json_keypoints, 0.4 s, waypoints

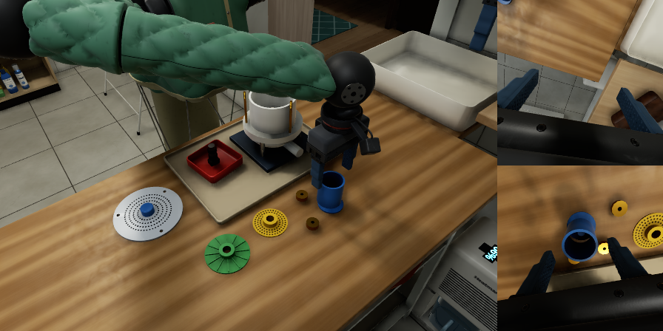R 779 -207 87, 0 1 -100, -10 -100 -1, 74. L 885 55 321, 0 0 -100, 0 100 0, 110. Camera 1071 -658 604, -56 46 -69, 67 75 -5
{"right": {"points": [779.0, -207.7, 207.5, 783.1, -160.0, 87.9, 774.1, -253.4, 87.1]}, "left": {"points": [884.9, 54.8, 441.4, 884.8, 120.1, 321.6, 884.8, -9.9, 321.3]}}

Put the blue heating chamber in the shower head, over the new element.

{"right": {"points": [780.1, -207.9, 177.7, 784.1, -160.2, 58.1, 775.1, -253.7, 57.3]}, "left": {"points": [885.8, 54.6, 440.8, 885.6, 120.0, 321.1, 885.6, -10.0, 320.6]}}
